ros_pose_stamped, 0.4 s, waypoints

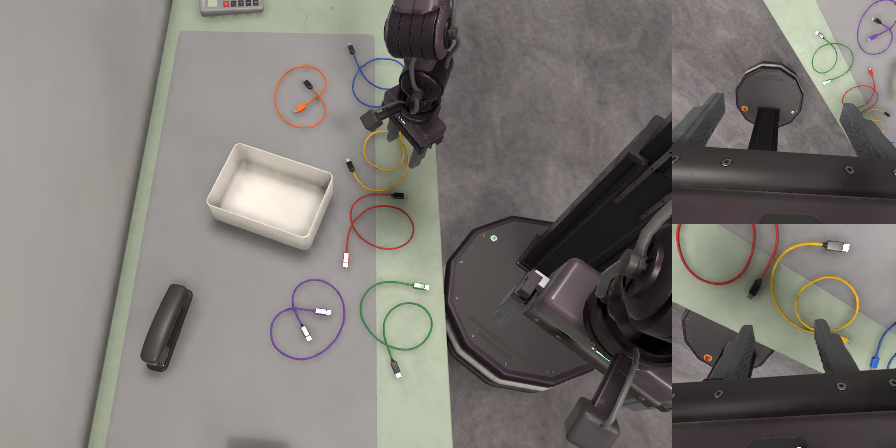R 238 -404 109, 3 -2 -100, -28 -96 1, 56. L 508 -69 447, 0 0 -100, 0 -100 0, 110. Camera 706 -175 945, -30 -25 -92, -64 76 0
right_pose: {position: {x: 0.2383, y: -0.4044, z: 0.1092}, orientation: {x: 0.990, y: -0.140, z: 0.017, w: 0.009}}
right_gripper: {position: 0.0561}
left_pose: {position: {x: 0.5082, y: -0.0689, z: 0.4473}, orientation: {x: -1.000, y: 0.001, z: 0.000, w: 0.000}}
left_gripper: {position: 0.1100}

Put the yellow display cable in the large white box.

right_pose: {position: {x: 0.2352, y: -0.4075, z: 0.0087}, orientation: {x: 0.987, y: -0.162, z: 0.000, w: 0.002}}
left_pose: {position: {x: 0.5080, y: -0.0686, z: 0.4475}, orientation: {x: -1.000, y: 0.001, z: -0.001, w: 0.000}}
